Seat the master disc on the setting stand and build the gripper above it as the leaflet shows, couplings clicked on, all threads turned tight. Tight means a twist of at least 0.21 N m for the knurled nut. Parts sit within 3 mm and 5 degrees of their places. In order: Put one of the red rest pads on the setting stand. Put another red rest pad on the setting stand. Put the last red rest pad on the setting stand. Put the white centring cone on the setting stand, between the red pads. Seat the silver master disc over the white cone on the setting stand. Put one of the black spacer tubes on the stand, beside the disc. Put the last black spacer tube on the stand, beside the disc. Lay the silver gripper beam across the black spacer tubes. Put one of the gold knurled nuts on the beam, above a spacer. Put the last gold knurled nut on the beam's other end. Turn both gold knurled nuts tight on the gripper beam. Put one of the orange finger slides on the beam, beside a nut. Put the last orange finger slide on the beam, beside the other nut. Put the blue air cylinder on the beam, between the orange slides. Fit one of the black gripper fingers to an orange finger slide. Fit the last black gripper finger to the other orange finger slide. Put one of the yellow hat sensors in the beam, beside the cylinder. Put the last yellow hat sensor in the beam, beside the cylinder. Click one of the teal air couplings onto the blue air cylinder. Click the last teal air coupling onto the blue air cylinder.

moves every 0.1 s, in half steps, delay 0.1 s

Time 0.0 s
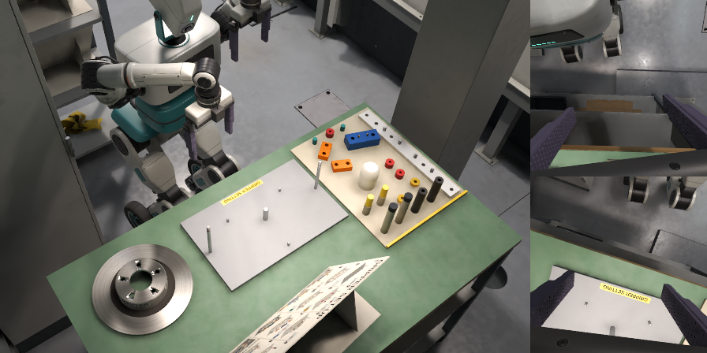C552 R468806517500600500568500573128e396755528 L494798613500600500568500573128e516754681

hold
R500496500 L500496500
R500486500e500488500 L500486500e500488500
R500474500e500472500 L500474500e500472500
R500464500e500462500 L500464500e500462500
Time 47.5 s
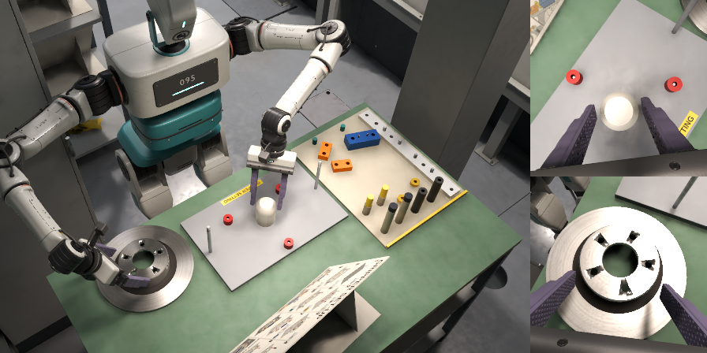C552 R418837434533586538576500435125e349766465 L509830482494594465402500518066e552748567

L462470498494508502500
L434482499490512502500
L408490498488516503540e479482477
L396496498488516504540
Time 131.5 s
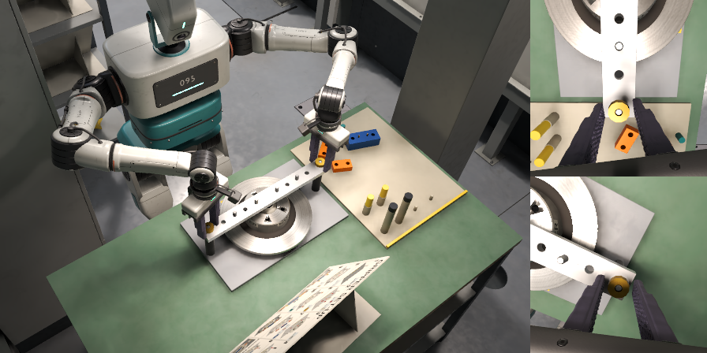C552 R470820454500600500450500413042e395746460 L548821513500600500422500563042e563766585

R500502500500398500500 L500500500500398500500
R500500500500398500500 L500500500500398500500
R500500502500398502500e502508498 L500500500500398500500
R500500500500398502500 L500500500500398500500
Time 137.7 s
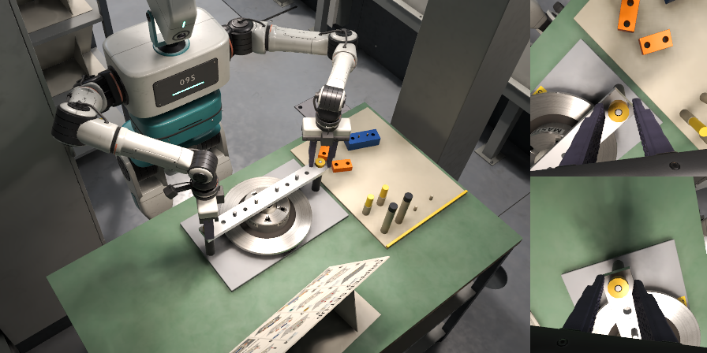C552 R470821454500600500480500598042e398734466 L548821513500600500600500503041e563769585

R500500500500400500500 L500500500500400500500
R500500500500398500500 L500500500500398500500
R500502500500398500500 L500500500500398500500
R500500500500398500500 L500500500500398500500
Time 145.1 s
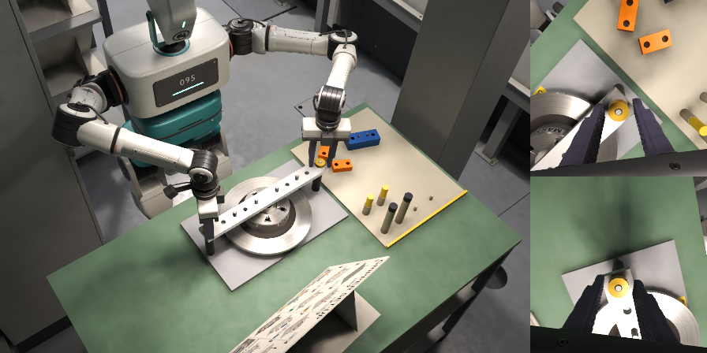C552 R470821454500600500481500598042e398734466 L548821513500600500600500502042e563769585

R500500500500454500500 L500500500500454500500
R500502500500412500500 L500500500500412500500e500492504
R500502500500394500500 L500500500500392500500
R498500500500392500500 L500500500500390500500
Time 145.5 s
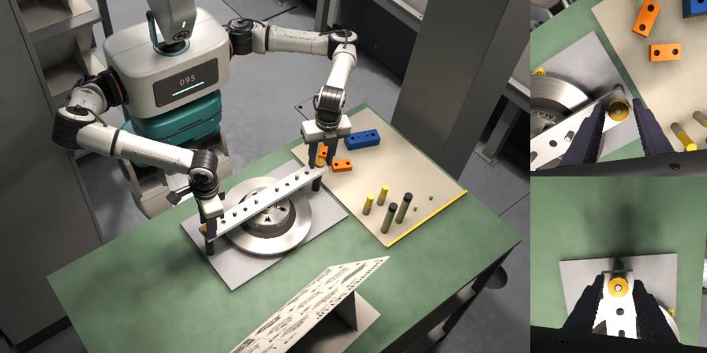C552 R470821454500600500449500586042e398736465 L548821513500600500594500535042e563769585

R500500500500390500500 L500502500500390502500
R500500500500390500500 L500500500500390502500
R500500500500390500500e496516492 L500500500500390500500
R500500500500390500500 L500500500500390500500
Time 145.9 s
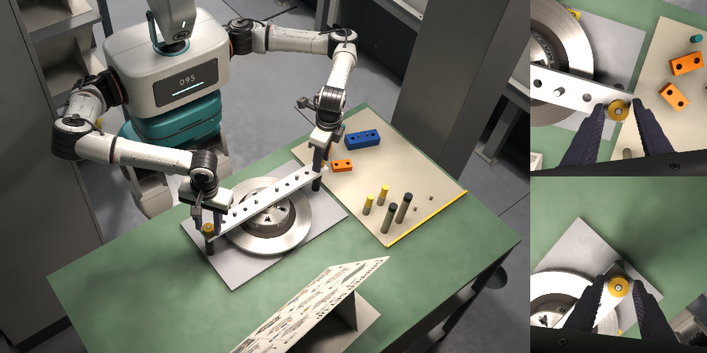C552 R470821454500600500401500511042e396742461 L548821513500600500527500596042e563768585

R500500500500390500500 L500500500500390500500e500492506
R500500500500390500500 L500500500500390500500
R500500500500390500500 L500500500500390500500
R500500500500390500500e498514494 L500500500500390500500
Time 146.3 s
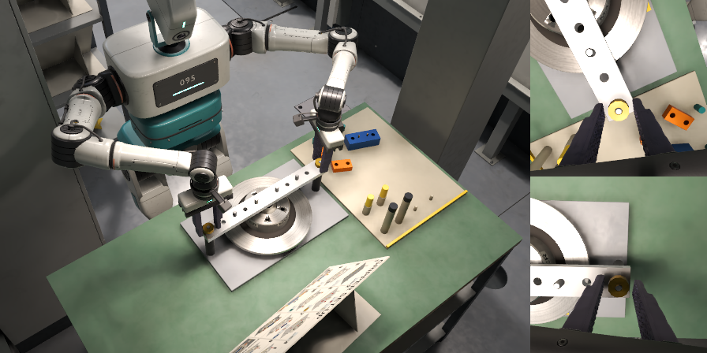C552 R470821454500600500419500441042e395745460 L548821513500600500456500590042e563767585

R500500500500390500500 L500500500500390500500
R500500500500390500500 L500500500500390500500
R500502500500390500500 L500500500500390500500e500492506
R500500500500390500500 L500500500500390500500
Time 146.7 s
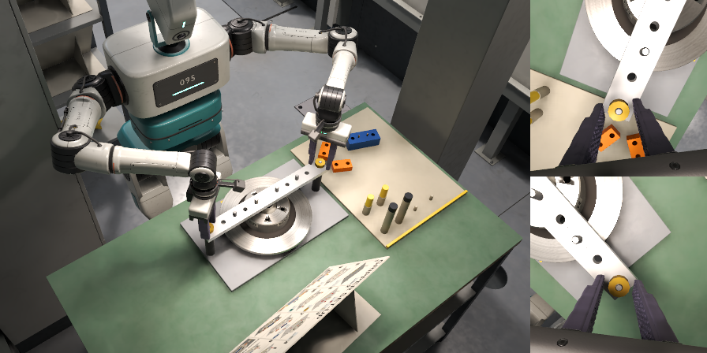C552 R470821454500600500489500401042e395749459 L548821513500600500404500528042e563767585

R500500500500390500500e500512496 L500500500500390500500
R500500500500390502500 L500500500500390500500
R500500500500392502500 L500500500500390500500
R500500500500392500500 L500500500500390500500
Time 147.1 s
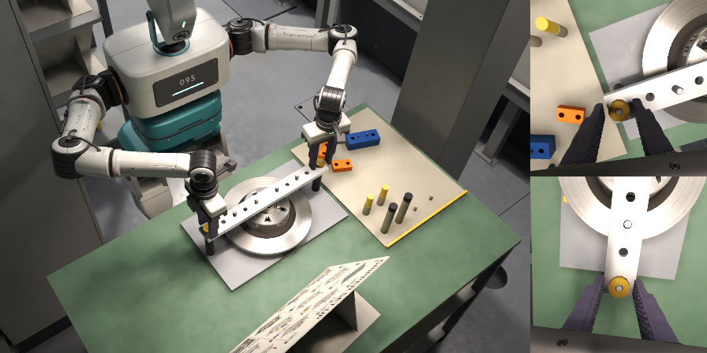C552 R470821454500600500566500425042e395752458 L548821513500600500415500447042e563765586

R500500500500390500500e498508498 L500500500500390500500e500492502
R500500500500390500500 L500498500500390500500
R500500500500390502500 L500498500500390500500
R500500500500390502500 L500500500500390500500
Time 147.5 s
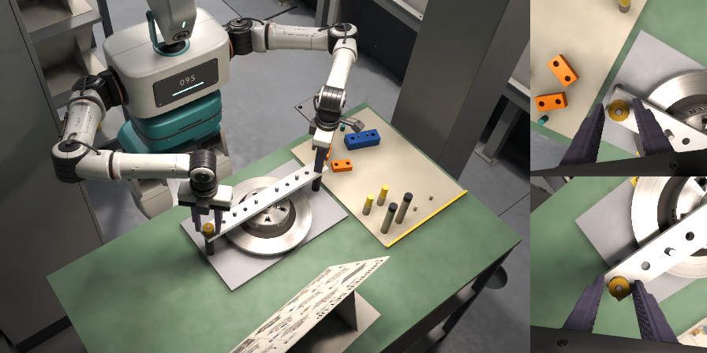C552 R470821454500600500600500509042e395756457 L548820513500600500492500400042e563764586

R500500500500390500500e500508498 L500502500500390500500
R500502500500398500500 L500500500500398500500
R500500500500436500500 L500500500502436500500
hold
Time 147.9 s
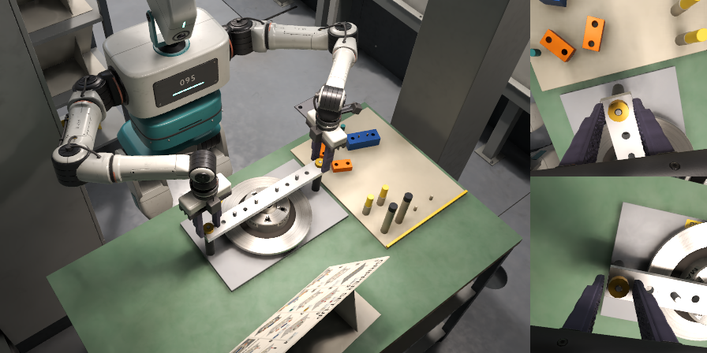C552 R470821454500600500570500571042e395757456 L548821513500600500559500419042e563764586

R500500500500496500500
R500500500500500500460 L500500502500500500460
R500500500500502500460 L500500500500500500460
R500500500500500500460 L500500500498500500460
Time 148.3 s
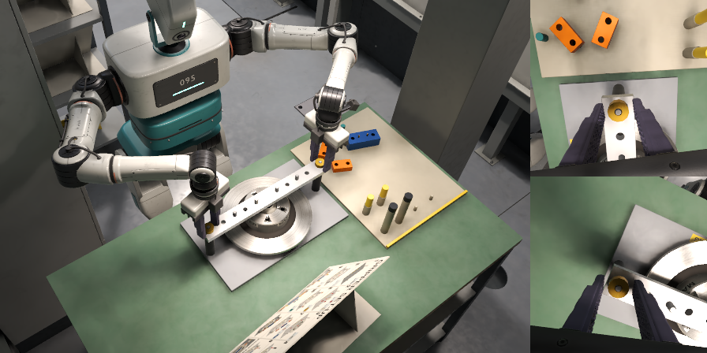C552 R470821454500600500562500578042e395758456 L548821513500600500567500426042e562764586

R500500500500500500500
L500500500500500500471
R500500500500500500490
R500500500500508500490 L500500500500508500500e500494504
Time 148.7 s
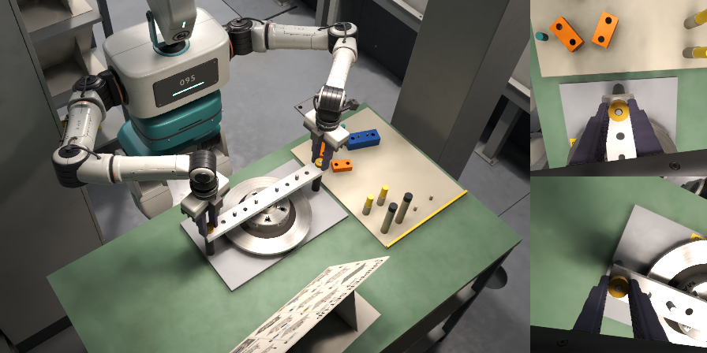C552 R470821454500600500563500578029e395758456 L548821513500600500567500426028e562764586

R500500500500546500490 L500500500500546500500e500496502
R500500500500588500500 L500500500500588500500
R500500500500606500500 L500500500500606500500
R500500500500610500500e500486504 L500500500500610500500
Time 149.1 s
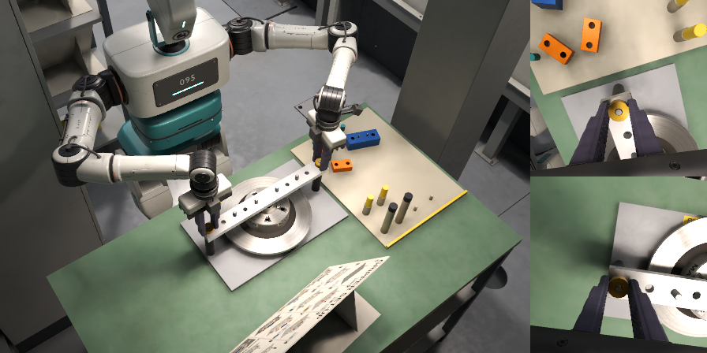C552 R470821454500600500585500552029e395757456 L548821513500600500538500407028e562763586

R500500500500610500500 L500500500500610500500
R500500500500610500500 L500500500500610500500
R500500500500610500500 L500498500500610500500e500500502
R500500500500610500500e498480506 L500498500500610500500
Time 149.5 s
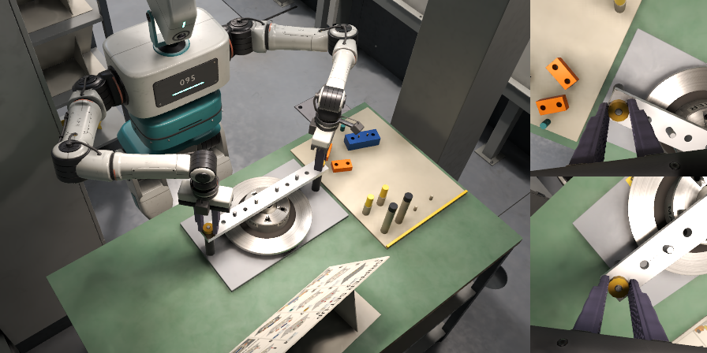C552 R470821454500600500596500472029e395754457 L548821513500600500457500410028e563765586

R498500500500610500500 L500498500500610500500
R498500500500610500500 L500498502500610500500
R498500500500610500500 L500498502500610500500
R498498500500610500500 L500498502500610500500
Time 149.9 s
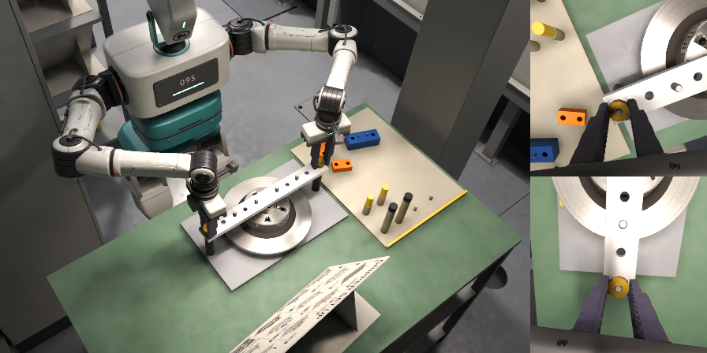C552 R470821454500600500544500410029e395751458 L548821513500600500404500471028e563766585

R498498500498610500500 L500498502500610500500
R498498500498610500500e500480508 L500498502500610500500e500498502
R498498500500610500500 L500498502500610500500
R498498500498610500500 L500498502500610500500
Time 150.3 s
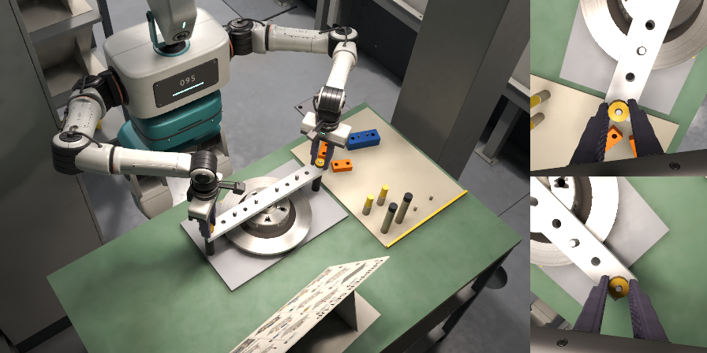C552 R470821454500600500463500407029e395748459 L548821513500600500414500551028e563767585

R498498502498610500500 L502498502500610500500
R498498502500610500500e502476510 L502498502500610500500
R498498502500610500500 L502498500500610500500
R500498500500612500500 L502498500500612500500
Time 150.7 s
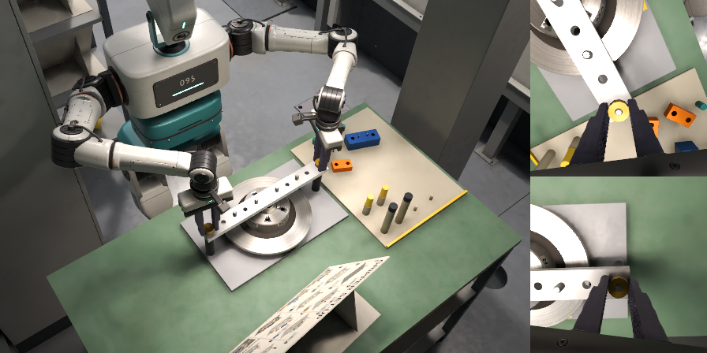C552 R470821454500600500407500464029e395744461 L548821513500600500480500598028e563768585

R500498500500612500500 L502498500500612500500
R500498500500612500500 L498498502500614500500e500498500
R500498500500614500490 L498498502500614500500
R498498500500614500490 L498498502500614500500
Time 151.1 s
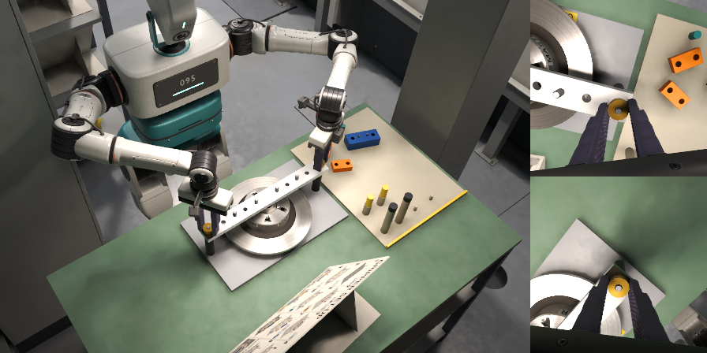C552 R470821454500600500410500544030e396740463 L548821513500600500558500581029e563768585

R500498502500612500490e507472518 L500500502500612500500
R500500502500604500490 L500500500498604500500
R500500500500566500490 L500500500500568500500
R498500500500526500490
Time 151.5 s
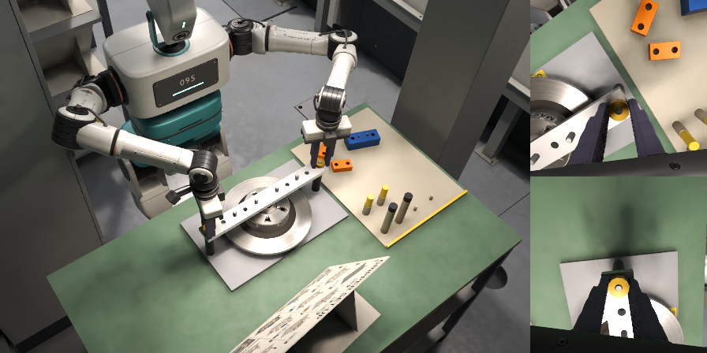C552 R470821454500600500470500595029e398735466 L548821513500600500599500513030e563769585

R498500500500506500490
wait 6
L500502500
hold
hold
L500502500500500500514
hold
hold
hold
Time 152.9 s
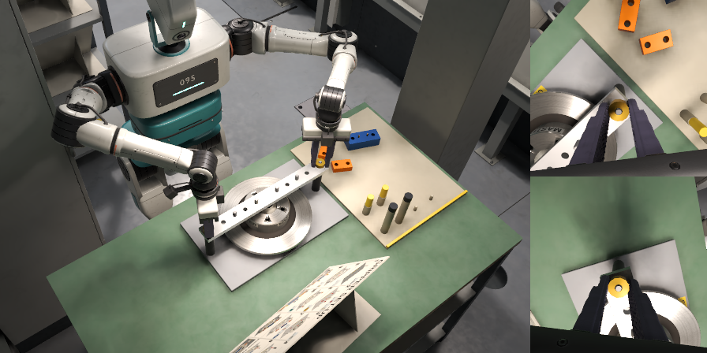C552 R470821454500600500481500598029e398734466 L548821513500600500600500503028e563770585

hold
hold
L500500500500478500500
L500500500500436500500
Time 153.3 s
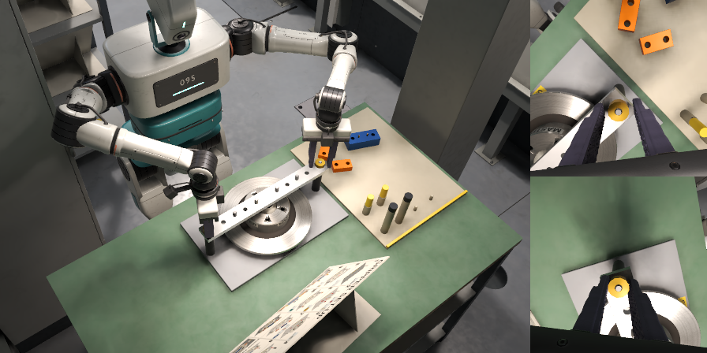C552 R470821454500600500481500598029e398734466 L548821513500600500600500503042e563770585

L500500500500406500500e500490504
L500498500500398500500
L500498500500396500500
L498500500500396500500
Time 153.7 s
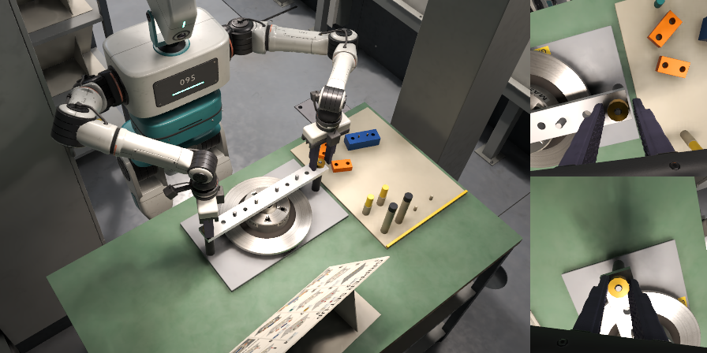C552 R470821454500600500481500598029e398734466 L548821513500600500581500559042e563768585

L498500500500396500500
L500500500500396500500
L500500500500398500500
L500500500500398500500e500494504
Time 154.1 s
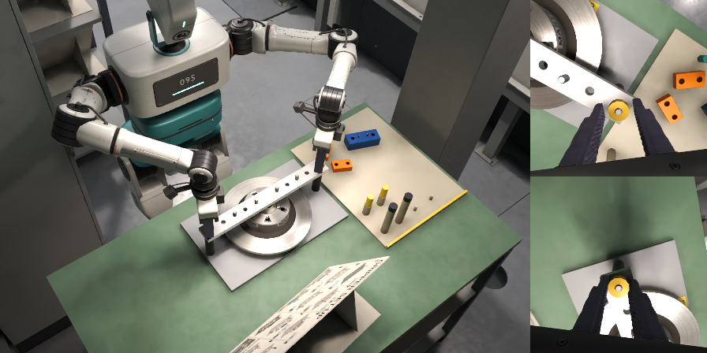C552 R470821454500600500481500598029e398734466 L548821513500600500515500599042e563768585

L498500500500396500500
L500500500500396500500
L500498500500420500500
L500498500500462500500
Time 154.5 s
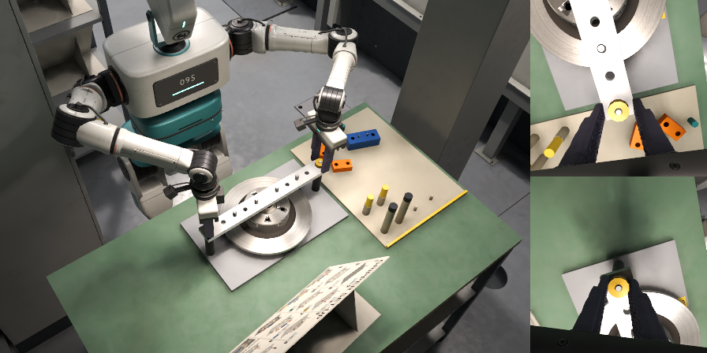C552 R470821454500600500481500598029e398734466 L548821513500600500441500580042e563767585

hold
hold
L500500500500500500460
L500500500500500500460
L500500500500500500460
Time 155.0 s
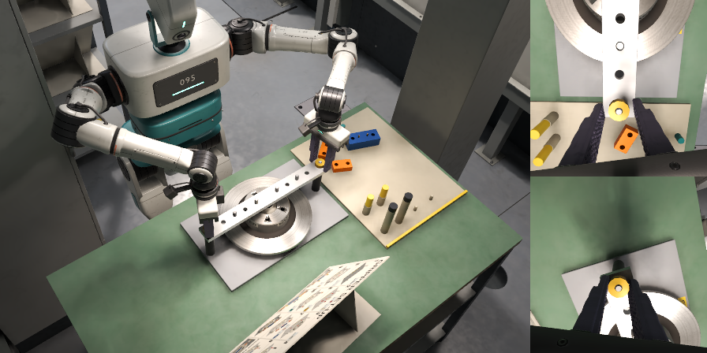C552 R470821454500600500481500598029e398734466 L548821513500600500428500569042e563767585

hold
L500500500500500500470
hold
L500500500500524500500
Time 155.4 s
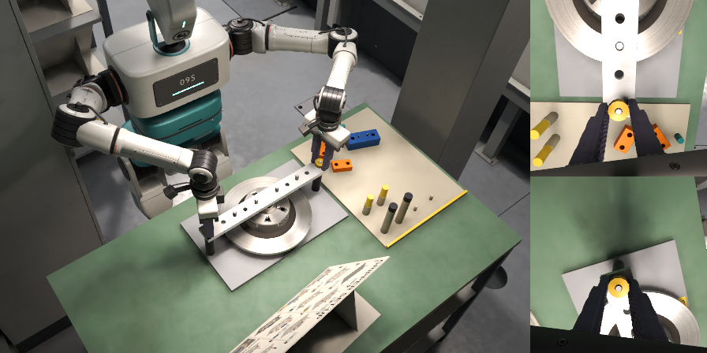C552 R470821454500600500481500598029e398734466 L548821513500600500428500569029e563767585

L500500500500566500500
L500500500500596500500e500498502
L500500500500604500500
L498500500500606500500
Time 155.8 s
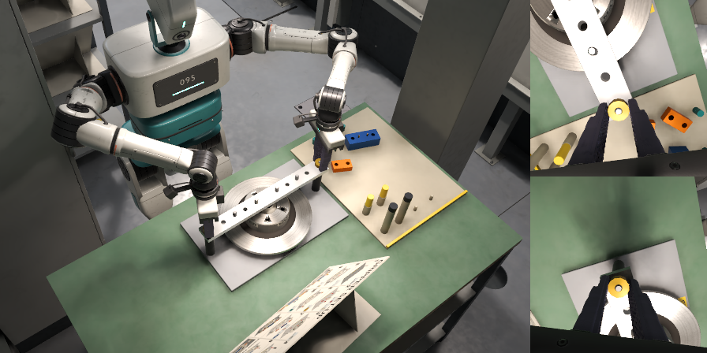C552 R470821454500600500481500598029e398734466 L548821513500600500470500595030e563767585

L498500500500606500500
L498500500500606500500
L498500500500608500500
L500500500500606500500
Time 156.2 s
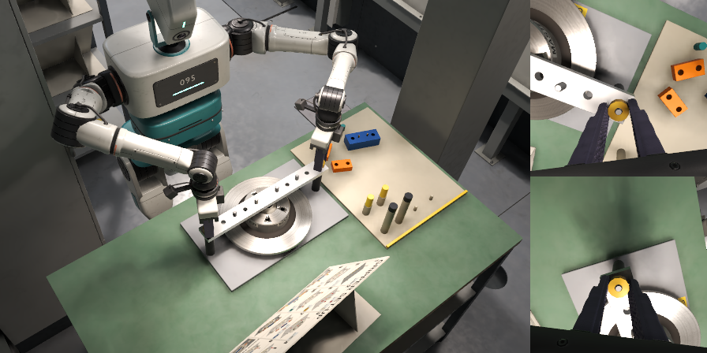C552 R470821454500600500481500598029e398734466 L548821513500600500547500588029e563769585

L500500500500606500500e500498502
L500500500500606500500
L500500500500606500500
L500500500500584500500
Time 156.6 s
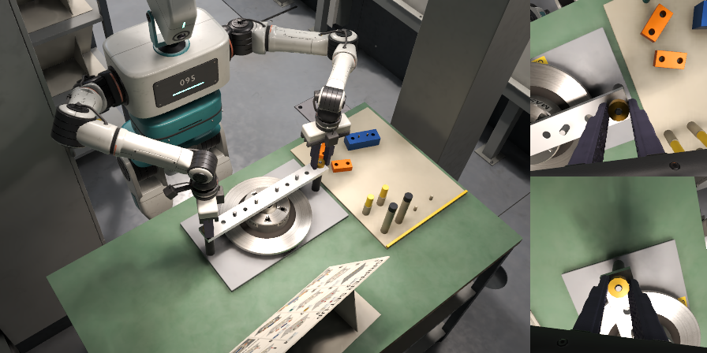C552 R470821454500600500481500598029e398734466 L548821513500600500595500530029e563769585

L500500500500542500500
hold
hold
R500500500500502500513 L500500500500500500514
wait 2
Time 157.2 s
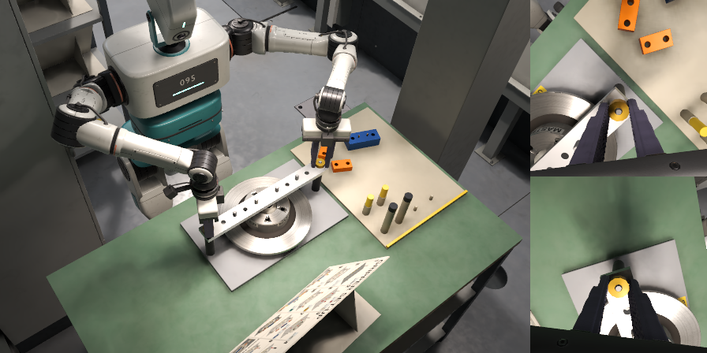C552 R470821454500600500481500598029e398734466 L548821513500600500600500502028e563769585

hold
hold
hold
R500496500 L500500500500494500500
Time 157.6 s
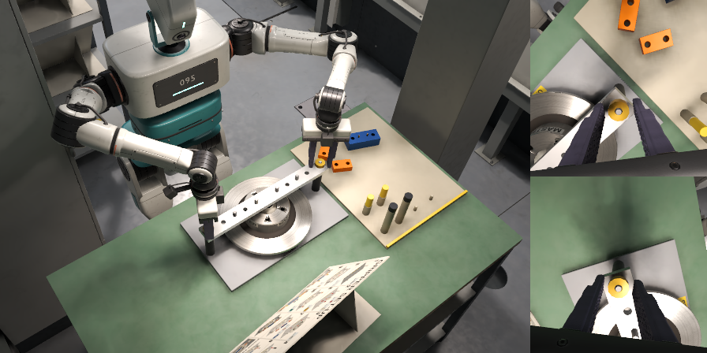C552 R470821454500600500482500598042e398734466 L548821513500600500600500502042e563769585

R500480500 L500500500500454500500
R498464500500498500500 L500500500500412500500
R492462496500492500500 L500500502500394500500e500492504
R481466487500484500500 L500500502500392500500
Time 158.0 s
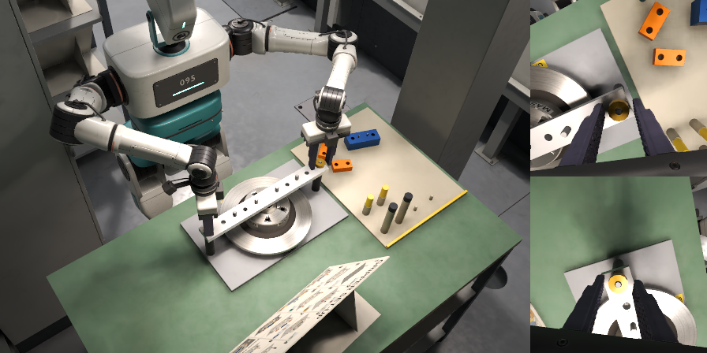C552 R469816454500600500480500598042e397733467 L548821513500600500589500545042e563769585

R461468474500476500500 L500498500500390500500
R438468461500468502500 L500500500500390500500
R426472451500466502500 L498500498500390500500
R422474449500466500503 L498500500500390500500
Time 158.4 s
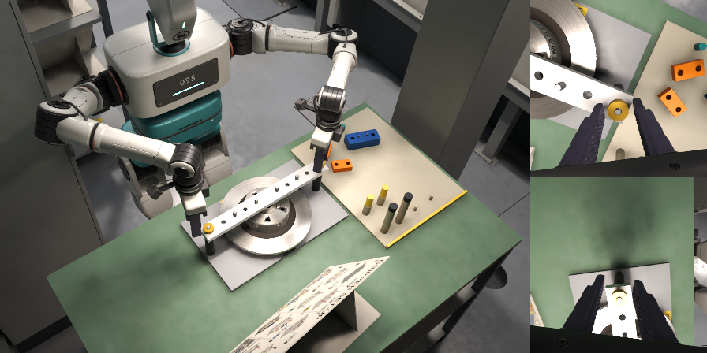C552 R459809448500600500461500592042e389733466 L548821513500600500527500596042e563768585

R420476449500464500500 L500500500500390500500e500494504
R420476449500464502500 L500496500500398500500
R422478449498466502500 L500482500500438500500
R428484453498466502500 L500468502500478500500
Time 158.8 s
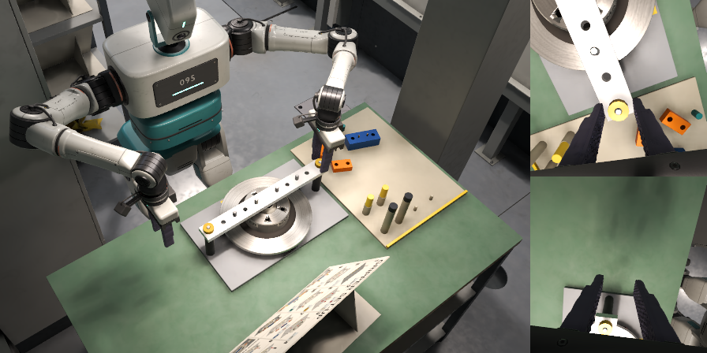C552 R442803437500600500438500579045e374736466 L548820513500600500453500588042e563767585

R444498464500468502500 L502466510498490502500
R463510476500476500500 L505474524494486506500
R482510489500486500500 L512488550492478508500
L517500573490472510503
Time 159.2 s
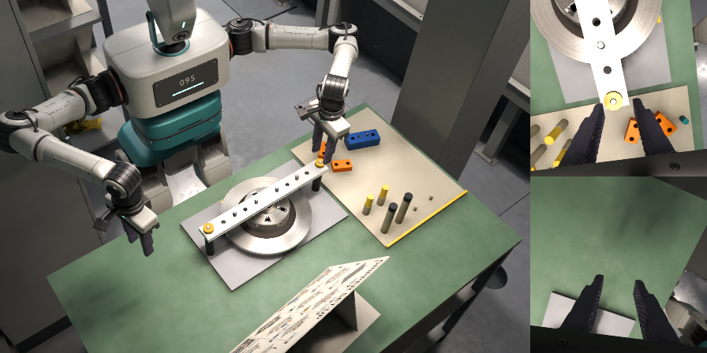C552 R431803430501600500423500564045e365740466 L549814517498600497443501582042e563766588

L520512587490468510500
R502500500 L520518589490468510500
L517524581490468510500
L517532573490468510500
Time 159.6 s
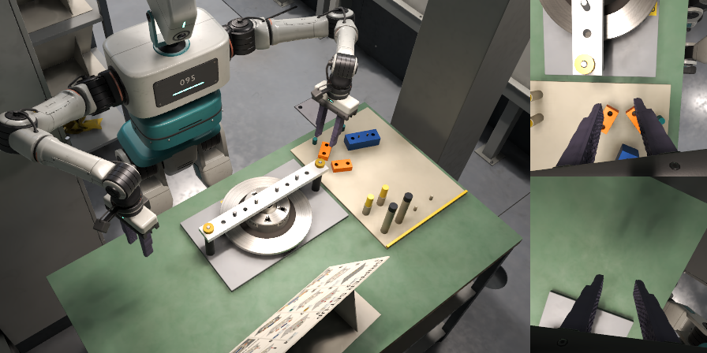C552 R431803430500600500422500563045e365741466 L553817535492599488425502566045e563770612

L515542561488470510500
L512554548488470510500
L510564536488468508500
L507572524488468506500
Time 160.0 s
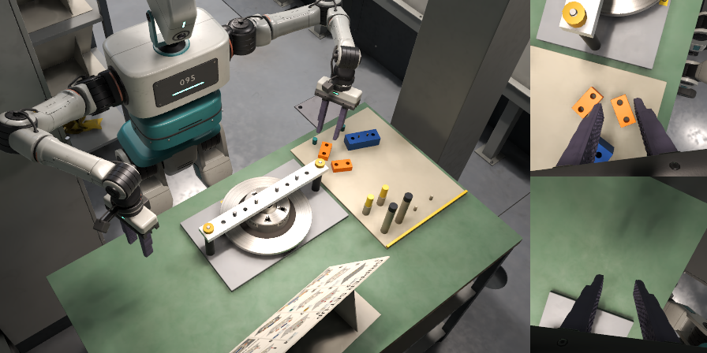C552 R431803430500600500423500563045e365741466 L556827547489597477411501546045e556774635

L504568512488474506500
L504558506490480504500
L502534502496488502500
hold
